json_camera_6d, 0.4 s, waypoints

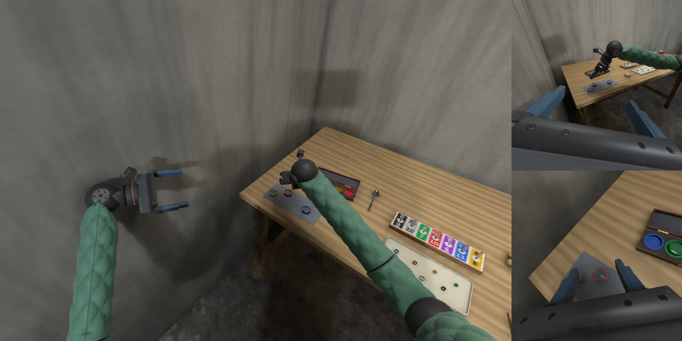R 144 42 997, -8 18 98, 99 -8 10, 65. L -236 55 752, 90 -11 42, 33 80 -50, 110. Camera 765, 0 -76 -65
{"right": {"position": [0.144, 0.042, 0.997], "rotation": [-0.095, -0.981, 0.169, 0.992, -0.080, 0.095], "gripper": 0.065}, "left": {"position": [-0.236, 0.055, 0.752], "rotation": [0.286, -0.589, -0.756, 0.332, 0.801, -0.499], "gripper": 0.110}}

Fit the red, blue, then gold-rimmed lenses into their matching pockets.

{"right": {"position": [0.142, 0.078, 1.029], "rotation": [-0.096, -0.981, 0.169, 0.992, -0.080, 0.095], "gripper": 0.053}, "left": {"position": [-0.236, 0.055, 0.752], "rotation": [0.286, -0.588, -0.756, 0.332, 0.801, -0.498], "gripper": 0.110}}
